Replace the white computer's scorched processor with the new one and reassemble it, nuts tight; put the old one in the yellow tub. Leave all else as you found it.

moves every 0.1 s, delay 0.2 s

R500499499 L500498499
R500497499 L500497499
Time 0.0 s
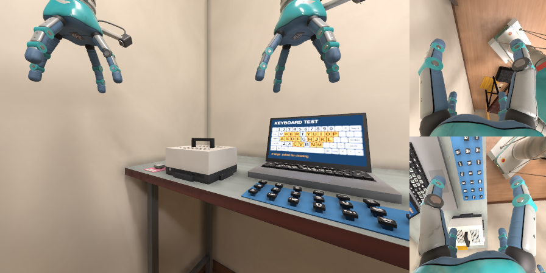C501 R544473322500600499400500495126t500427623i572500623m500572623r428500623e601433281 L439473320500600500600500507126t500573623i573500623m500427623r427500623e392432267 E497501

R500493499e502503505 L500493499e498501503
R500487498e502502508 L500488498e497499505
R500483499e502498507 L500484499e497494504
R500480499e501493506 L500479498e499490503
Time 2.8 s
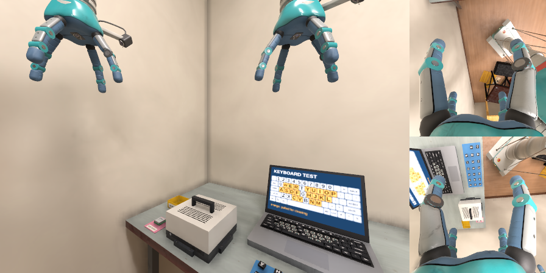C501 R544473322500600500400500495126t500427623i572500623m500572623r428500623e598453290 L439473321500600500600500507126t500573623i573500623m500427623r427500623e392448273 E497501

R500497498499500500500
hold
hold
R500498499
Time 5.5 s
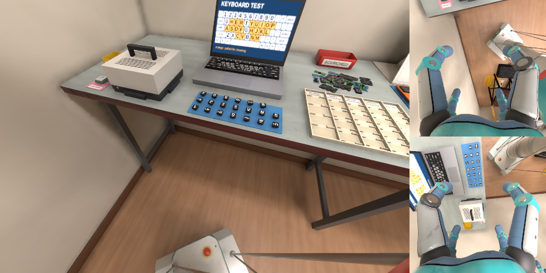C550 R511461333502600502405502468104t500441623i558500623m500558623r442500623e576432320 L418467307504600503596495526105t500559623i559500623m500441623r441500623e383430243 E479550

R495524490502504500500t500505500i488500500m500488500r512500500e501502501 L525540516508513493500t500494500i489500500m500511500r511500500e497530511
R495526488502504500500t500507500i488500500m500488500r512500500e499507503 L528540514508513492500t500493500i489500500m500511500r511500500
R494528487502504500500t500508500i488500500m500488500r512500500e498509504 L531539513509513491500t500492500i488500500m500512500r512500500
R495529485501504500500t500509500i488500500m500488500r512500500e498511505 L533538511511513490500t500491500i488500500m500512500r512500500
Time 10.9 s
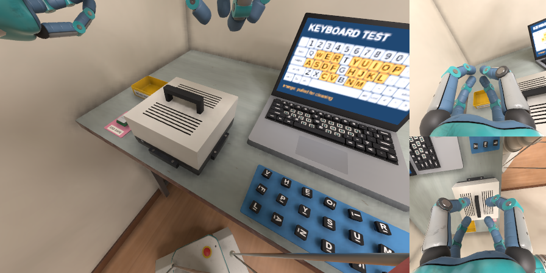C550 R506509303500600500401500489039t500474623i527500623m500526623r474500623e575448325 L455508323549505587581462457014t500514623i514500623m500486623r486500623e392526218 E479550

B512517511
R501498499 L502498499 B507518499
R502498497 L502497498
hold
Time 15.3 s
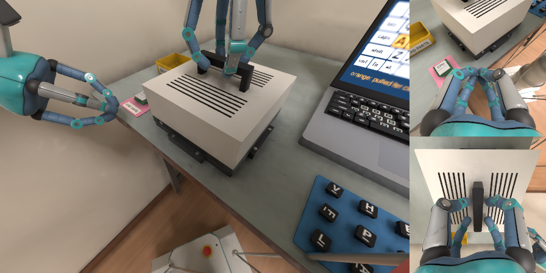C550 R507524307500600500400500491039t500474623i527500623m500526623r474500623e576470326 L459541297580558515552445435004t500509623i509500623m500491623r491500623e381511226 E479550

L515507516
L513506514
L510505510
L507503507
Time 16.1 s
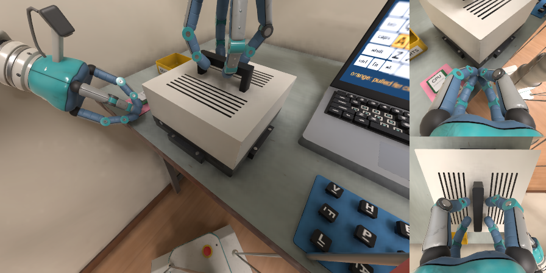C550 R507524307500600500400500491039t500474623i527500623m500526623r474500623e576470326 L466545303581558507547442433004t500509623i509500623m500491623r491500623e388513236 E479550

hold
hold
L500498500
hold
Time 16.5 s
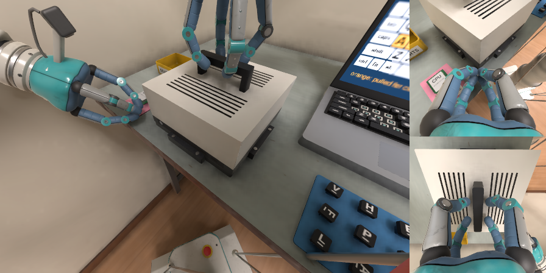C550 R507524307500600500400500491039t500474623i527500623m500526623r474500623e576470326 L466545303581558507547442433004t500509623i509500623m500491623r491500623e388513236 E479550

hold
hold
Rt500508500i493500500m500493500r507500500 L504503498t500495500i495500500m500505500r505500500
Rt500512500i489500500m500489500r511500500 L509507498
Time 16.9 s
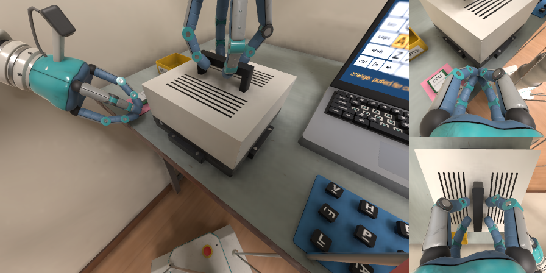C550 R507524307500600500400500491039t500474623i527500623m500526623r474500623e576470326 L466545304581558507547442433004t500509623i509500623m500491623r491500623e388513236 E479550

Rt500511500i489500500m500489500r511500500 L512510498t500495500i494500500m500506500r506500500
Rt500506500i495500500m500495500r505500500 L514509499t500494497i492500496m500507496r508500496
Rt500508496i490500496m500490496r509500496 L512507499t500493496i491500495m500509495r510500495
Rt500523486i470500480m500470480r529500480 L509504501t500488494i484500491m500516491r516500491
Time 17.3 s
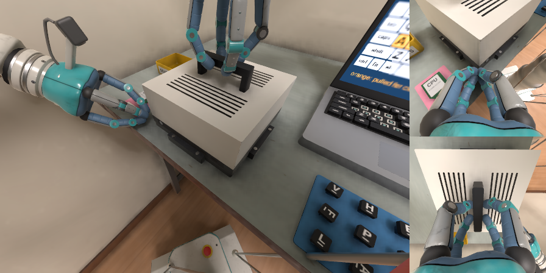C550 R507524307500600500400500491024t500482624i520500623m500519624r481500623e576470326 L470548303581558507547442433001t500507625i508500625m500493625r492500625e390515236 E479550

Rt500533473i458500461m500458461r541500461 L509503501500500499500t500473479i463500468m500536468r536500468
Rt500535470i458500457m500458457r542500457 L509502501t500463464i455500444m500544444r545500443
R501495500t500535469i458500456m500458455r542500456 Lt500463461i455500439m500544440r544500439
R501493499m500458456r542500457 Lm500543442r544500441
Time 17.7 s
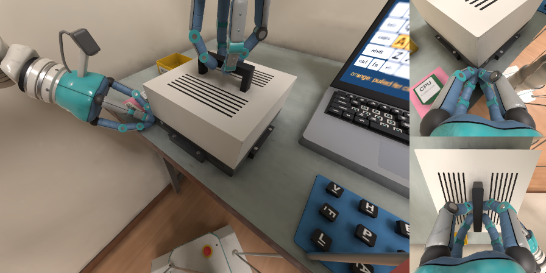C550 R507525307501600500400501491018t500484623i516500622m500516622r484500622e577470326 L471550303581558507547442433000t500506624i507500624m500495624r494500624e392516237 E479550

R500491499 Lt500464463i456500441
R500488499500500501500i458500456
R501491500
R502492501
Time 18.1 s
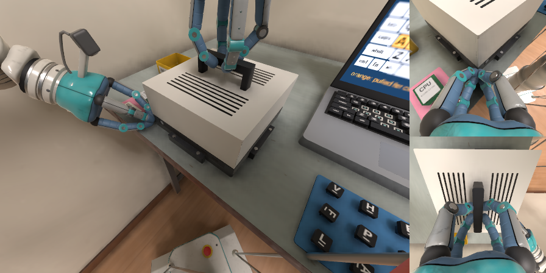C550 R507523307500600500400500491017t500485622i516500622m500516622r485500621e576469326 L471550303582557507547442433000t500505623i506500624m500496623r495500624e392516237 E479550

R502492500
R502493500
hold
hold
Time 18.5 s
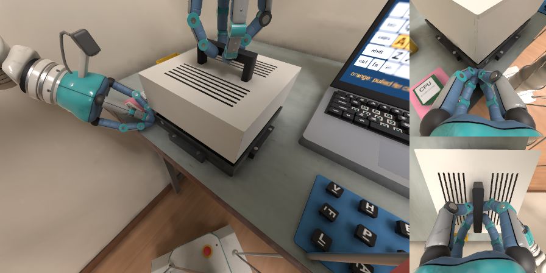C550 R507520307500600500400500491017t500485622i516500622m500516622r485500621e577467327 L471550303582557507547442433000t500505623i506500624m500496623r495500624e392516237 E479550

hold
hold
hold
R502499500
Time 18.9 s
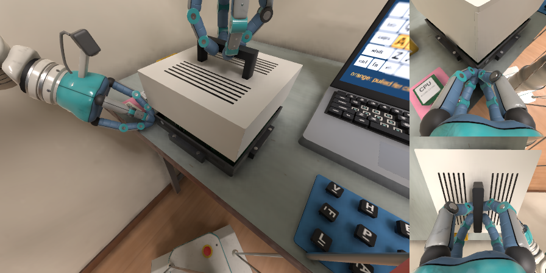C550 R507520307500600500400500491017t500485622i516500622m500516622r485500621e577467327 L471550303582557507547442433000t500505623i506500624m500496623r495500624e392516237 E479550

hold
hold
hold
R502491500
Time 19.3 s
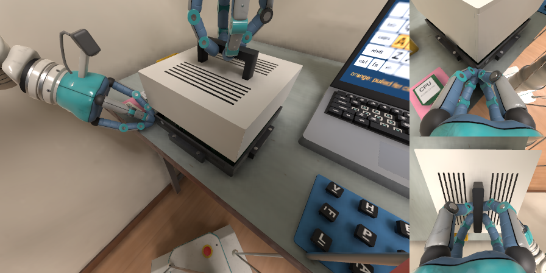C550 R507520307500600500400500491017t500485622i516500622m500516622r485500621e577467327 L471550303582557507547442433000t500505623i506500624m500496623r495500624e392516237 E479550

R502484500
R502477500
R502472501
R502468504
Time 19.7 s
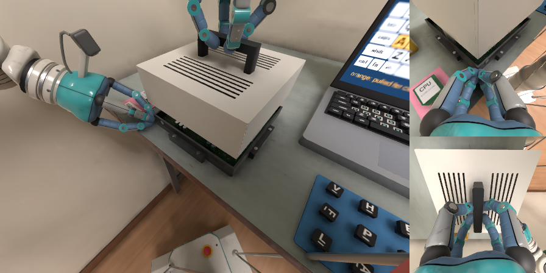C550 R507517307500600500400500491017t500485622i516500622m500516622r485500621e577465327 L471550303582557507547442433000t500505623i506500624m500496623r495500624e392516237 E479550

R502468509
R503475518
R505485528
R506498540
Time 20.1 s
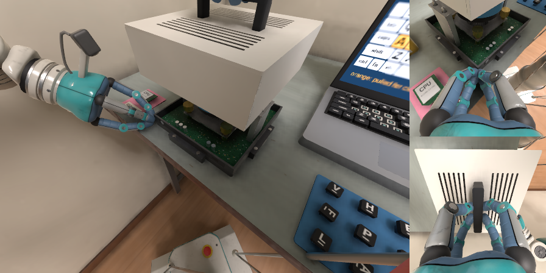C550 R508504309500600500400500491017t500485622i516500622m500516622r485500621e577458326 L471550303582557507547442433000t500505623i506500624m500496623r495500624e392516237 E479550

R506507548
R507511552
R507512552
R507513552
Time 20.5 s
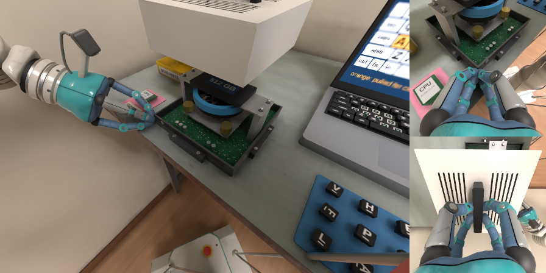C550 R509503325500600499400500491017t500485622i516500622m500516622r485500621e581458326 L471550303582557507547442433000t500505623i506500624m500496623r495500624e392516237 E479550

R506512552
R506512552e489504502
R506513551e486503502
R506514550
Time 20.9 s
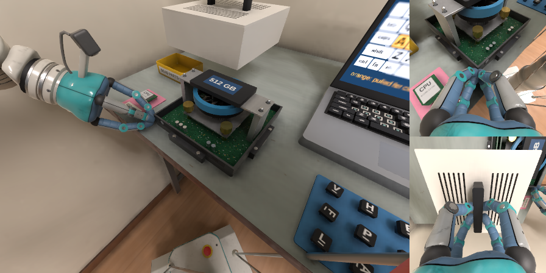C550 R512509348500600499400500491017t500485622i516500622m500516622r485500621e580462326 L471550303582557507547442433000t500505623i506500624m500496623r495500624e392516237 E479550

R505516547
R505520539
R504525529r541500458
R502526517
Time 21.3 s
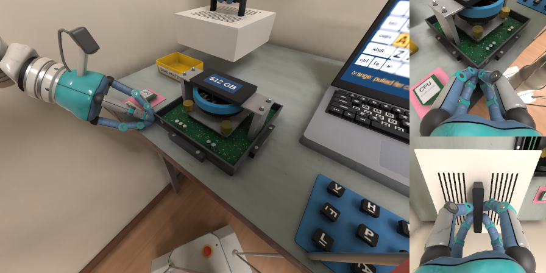C550 R515516370500600499400500491017t500485622i516500622m500516622r485500621e572464327 L471550303582557507547442433000t500505623i506500624m500496623r495500624e392516237 E479550

R501523508
R501518502
R501512500
R501505500
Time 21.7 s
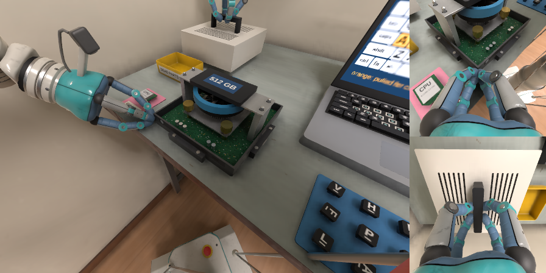C550 R516527379500600499400500491017t500485622i516500622m500516622r485500621e565470327 L472550303582557507547442433000t500505623i506500624m500496623r495500624e392516237 E479550

R501500500
hold
hold
hold
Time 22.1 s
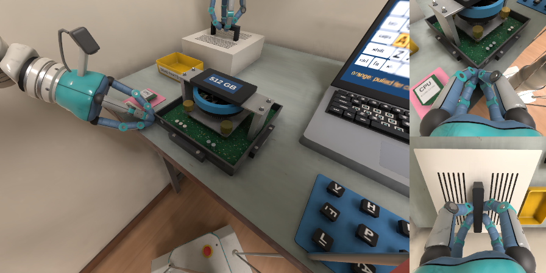C550 R515531379500600500400500491017t500485622i516500622m500516622r485500621e565472327 L471550303582557507547442433000t500505623i506500624m500496623r495500624e392516237 E479550

R501500500
hold
hold
R502501500
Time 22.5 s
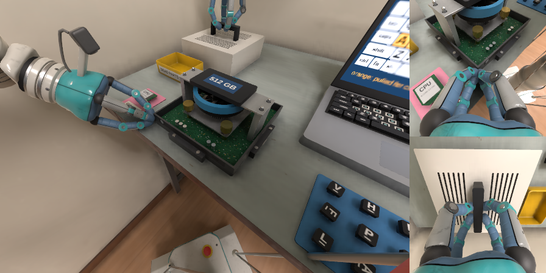C550 R515531379500600500400500491017t500485622i516500621m500516622r485500621e565472327 L471550303582557507547442433000t500505623i506500624m500496623r495500624e392516237 E479550

hold
hold
R502502500t500520487i473499482m500473482r526499483
R502501500t500501500i499500500m500499500r501500500
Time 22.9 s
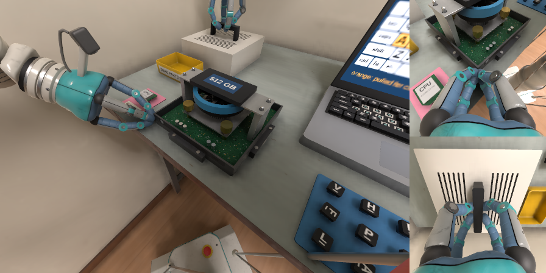C550 R515531379500600500400500491017t500485622i516500621m500516622r485500621e565472327 L471550303582557508547442433000t500505623i506500624m500496623r495500624e392516237 E479550

Rt500499500i501500500m500501500r499500500
Rt500498500i502500500m500502500r498500500
Rt500497499i502500499m500502499r498500499
Rt500492500i507500500m500507500r493500500
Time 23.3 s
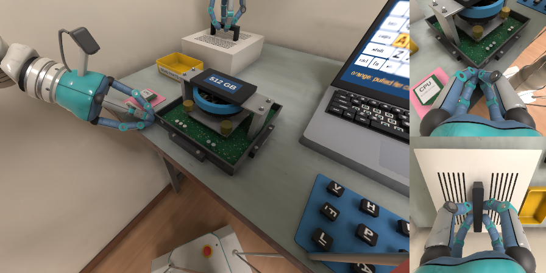C550 R515531379500600500400500491021t500483623i518500622m500518622r482500622e565472327 L471550303582557508547442433000t500505623i506500624m500496623r495500624e392516237 E479550

R502500500t500481500i519500501m500518501r481500501
R501496500t500474500i528500500m500528500r471500500
R501490499500501500500t500473500i529500500m500529500r471500500
R501486498500503500500t500481500i521500500m500521500r479500500
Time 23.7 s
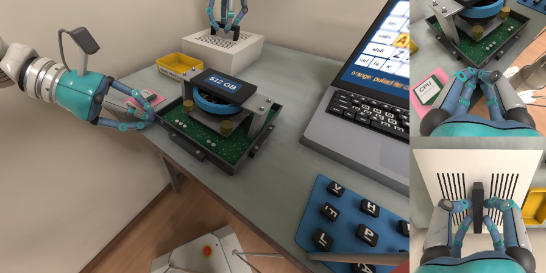C550 R515531379500600500400500491038t500474623i525500622m500525622r475500622e565472327 L471550303582557507547442433000t500505623i506500624m500496623r495500624e392516237 E479550

R501483492500506501500i511500500
R500482484500510501500
R500485474500515500500e520491500
R498490465500519500500e522493499
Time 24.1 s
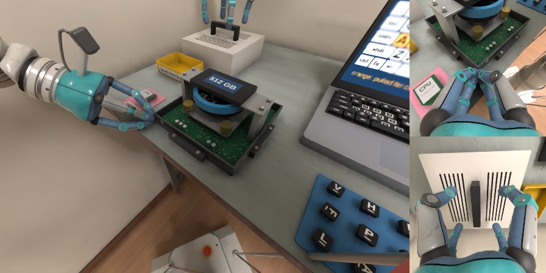C550 R515526377500600500400500496092t500447623i553500623m500553623r447500623e567470327 L472550303582557507547442433000t500505623i506500624m500496623r495500624e392516237 E479550

R497496458500524500500e522497498
R497501455499528500500
R497502456499529501500
R497501457499530501500
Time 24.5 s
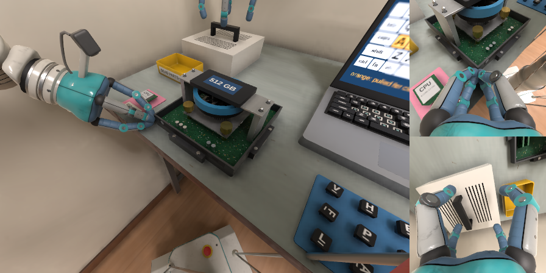C550 R514522363500600501403500524095t500446623i554500623m500554623r446500623e576468327 L471550303582557507547442433000t500505623i506500624m500496623r495500624e392516237 E479550

R498501458499531500500
R497501458499530500500
R497502458499530500500
R497502457499530500500
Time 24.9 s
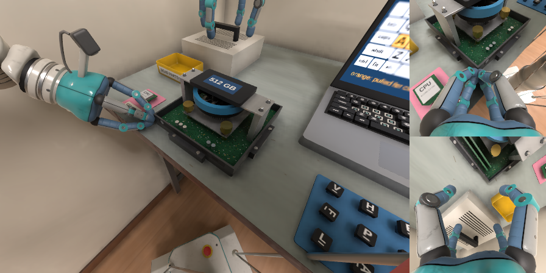C550 R512523344500600501423500564095t500446623i554500623m500554623r446500623e581469326 L471550303582557507547442433000t500505623i506500624m500496623r495500624e392516237 E479550

R497502456499530501500
R497503455500529501500
R497505458500524500500
R497508464499519500500
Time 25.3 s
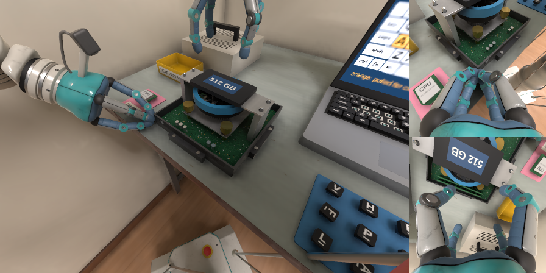C550 R509525323500600501463499593095t500446623i554500623m500554623r446500623e581472326 L471550303582557507547442433000t500505623i506500624m500496623r495500624e392516237 E479550

R498512474499514500500
R500514483499509500500
R501514492500505500500
R501511498
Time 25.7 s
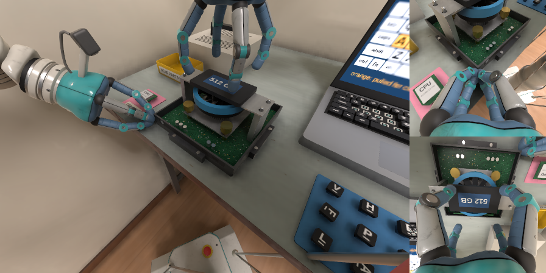C550 R508528309500600501487499599095t500446623i554500623m500554623r446500623e578476326 L471550303582557507547442433000t500505623i506500624m500496623r495500624e392516237 E479550

R501506500
hold
hold
hold
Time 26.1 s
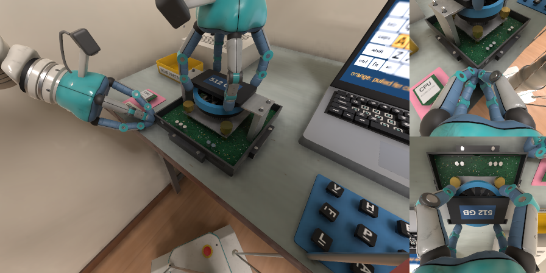C550 R507533307501600501491499600095t500446623i554500623m500554623r446500623e577479325 L471550303582557507547442433000t500505623i506500624m500496623r495500624e392516237 E479550

Re501490502
Re500479504
Re498474504
Re497473503
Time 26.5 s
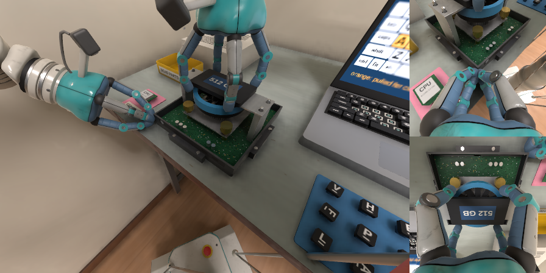C550 R507533307501600501491499600095t500446623i554500623m500554623r446500623e577478325 L471550303582557507547442433000t500505623i506500624m500496623r495500624e392516237 E479550

Re496475502
hold
R502499501
hold
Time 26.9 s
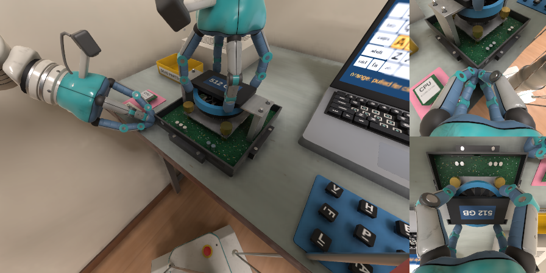C550 R507534307501600501491499600095t500446623i554500623m500554623r446500623e575467327 L471551303582557507547442433000t500505623i506500624m500496623r495500624e392516237 E479550

hold
hold
Rt500511500i491500500m500492500r509500500
Rt500515500i488500500m500488500r513500500
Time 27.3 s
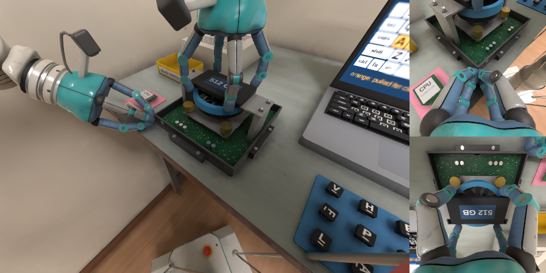C550 R507533307500600501491499600095t500446623i554500623m500554623r446500623e575466327 L471550303582557507547442433000t500505623i506500624m500496623r495500624e392516237 E479550

Ri488500500m500488500r512500500
Rt500497500i499500500m500499500r502500500
Rt500503499i491500499m500489499r511500499
Rt500511498i480500497m500479497r521500497
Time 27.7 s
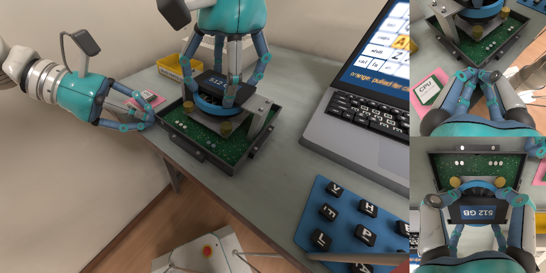C550 R507533307500600501491499600079t500455623i546500623m500548623r453500623e575466327 L471550303582557507547442433000t500505623i506500624m500496623r495500624e392516237 E479550

Rt500516497i475500495m500475495r526500495
Rr524500496
R502496500t500515498m500477496
R502490500
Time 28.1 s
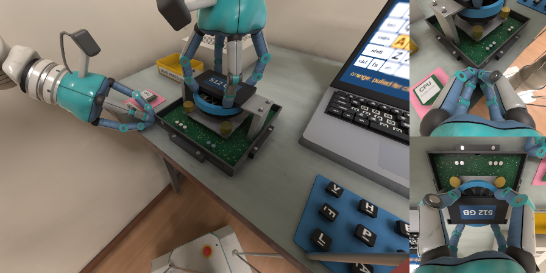C550 R507533307501600501491499600077t500455623i545500623m500545623r455500623e575466327 L471550303582557507547442433000t500505623i506500624m500496623r495500624e392516237 E479550

R503484502r523499496
R506480505
R513482511
R521489519
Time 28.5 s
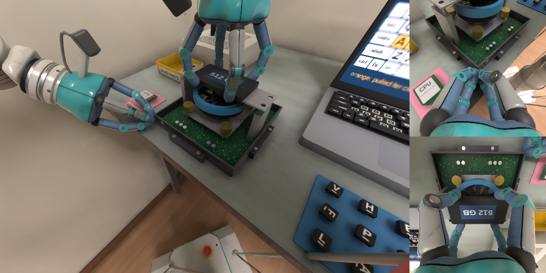C550 R508530308500600501491499600077t500455623i545500623m500545623r455500623e576464327 L471550303582557507547442433000t500505623i506500624m500496623r495500624e392516237 E479550

R528497527
R533504532i477499496r523499496e536496491
R536508535i477499496r523499496e536497488 Le506504501
R538509536i477499496r523499496e535498487
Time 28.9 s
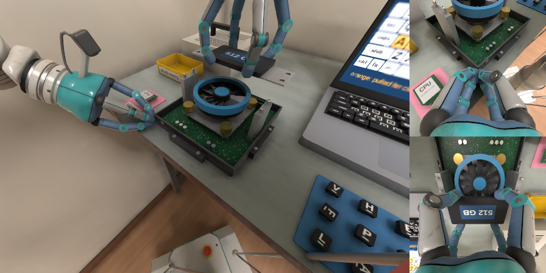C550 R516525315500600501491499600077t500455623i545500623m500545623r455500623e586460325 L471550303582557507547442433000t500505623i506500624m500496623r495500624e392516237 E479550

R538510536i477498496r523498496e531499487
R537509537i477498496r523498496
R538509537i477498496r523498496
R538510536i477498496r523498496
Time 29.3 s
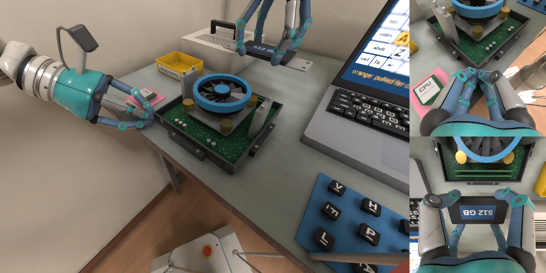C550 R532528331500600500491500600077t500455623i545500623m500545623r455500623e601458319 L471549303582557507547442433000t500505623i506500624m500496623r495500624e392516237 E479550

R538511536i477498496r523498496
R537513535i477498496r523498496
R532517531i477498496r523498496
R524523524i477498495r523498495
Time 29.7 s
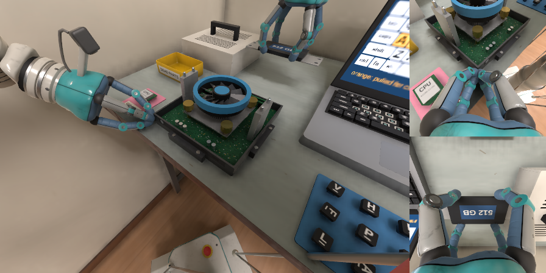C550 R548534347501600500491500600077t500455623i545500623m500545623r455500623e609460315 L471550303582557507547442433000t500505623i506500624m500496623r495500624e392516237 E479550

R516526515i477497495r523497495
R510525508i477497496r523497496
R505521504i477497496r523497496e495508503
R502516501i477497496r523497496
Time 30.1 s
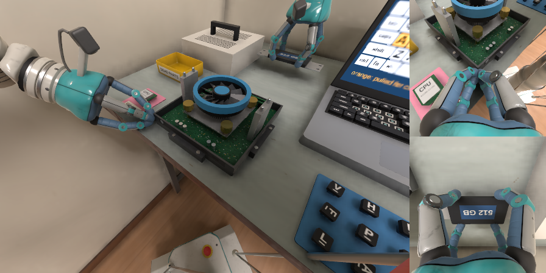C550 R559544357501600500491500600077t500455623i545500623m500545623r455500623e611464314 L471550303582557507547442433000t500505623i506500624m500496623r495500624e392516237 E479550

R500509500i477497495r523497495
Ri477497495r523497495
Ri477497495r523497495
Ri477497496r523497496
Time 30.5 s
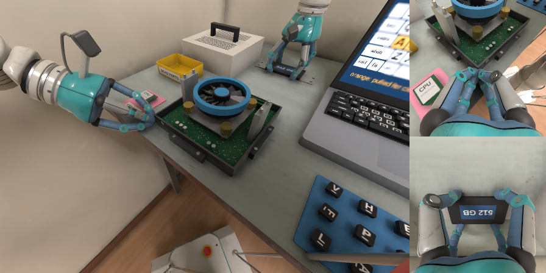C550 R560552358501600500491500600077t500455623i545500623m500545623r455500623e609468315 L472551303582557507547442433000t500505623i506500624m500496623r495500624e393517237 E479550

Ri477497496r523496496
R502501500499500501500t500507500i488498499m500488499r512498499
R502500500t500499500i499500500m500499500r501500500
Rt500499500i501500500m500501500r499500500
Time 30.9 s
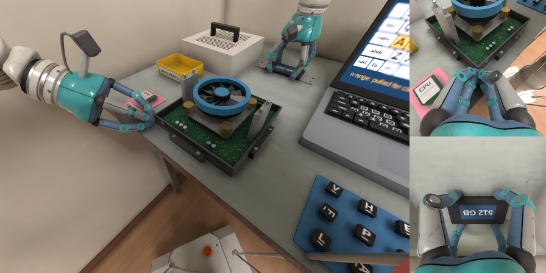C550 R560552358501600501491499600077t500455623i545500623m500545623r455500623e609468315 L472551303582557507547442433000t500505623i506500624m500496623r495500624e393517237 E479550

Rt500498500i502500500m500502500r497500500
Rt500497500i503500500m500503500r497500500
Rt500493500i508500500m500508500r492500500
R501499500t500483500i517500500m500517500r482500500
